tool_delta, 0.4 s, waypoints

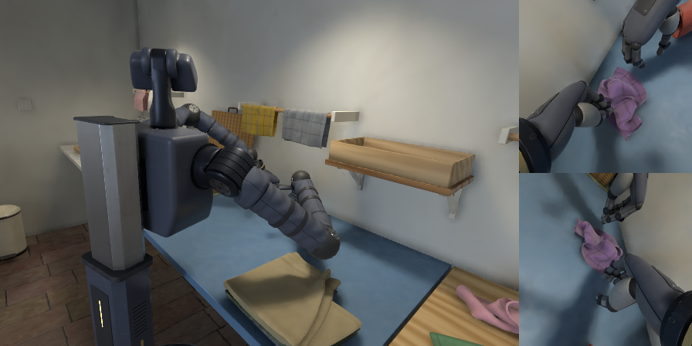R 180 500 1126, 17 99 3, -9 -1 100, 31, tips 15 25 124, 21 70 125, 4 72 125, -13 73 122, -27 75 109. L 76 471 1263, 0 100 1, -99 1 -16, 0, tips 15 -49 123, 23 -52 126, 5 -47 124, -12 -51 122, -28 -52 109. Base. Camera 556, 1 27 96, 100 -5 0

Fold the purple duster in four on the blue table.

R478534511501499497505t499496501i500502500m500501501r500500500l500500500 L494521490500500496501t499505500i499502500m499497502r500499500l500499500 B500500500
